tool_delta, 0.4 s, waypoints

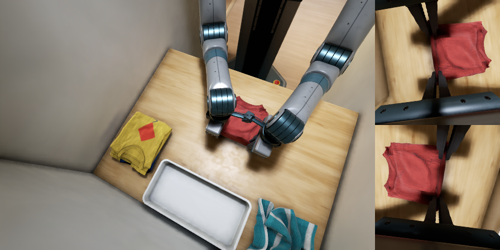R 31 768 239, 0 100 -1, -46 -1 -89, 8. L 152 769 177, -14 99 6, 45 2 89, 8. Camera 812, -12 94 33, 99 12 0

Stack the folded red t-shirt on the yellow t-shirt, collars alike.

R495557363443497501499 L527442365556502510499
